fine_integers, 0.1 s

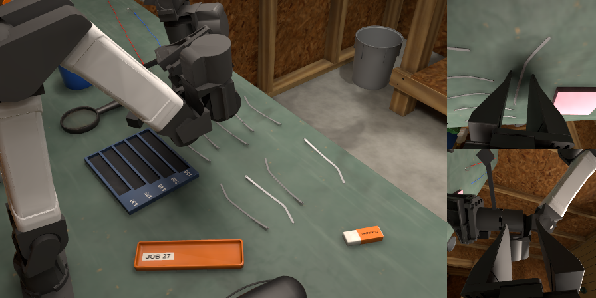R 349 -78 991, 6 100 2, -48 1 88, 41. L 402 29 813, 18 -5 -98, 25 97 0, 28. Camera 168 -777 1402, 28 70 -66, 92 -40 -3
34910,-7761,99113,-4278,19149,19271,4053,40158,2942,81294,3646,29330,-393,2786

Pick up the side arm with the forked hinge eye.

34920,-7755,99110,-4277,19149,19271,4024,40184,3045,81296,3648,29325,-333,2139
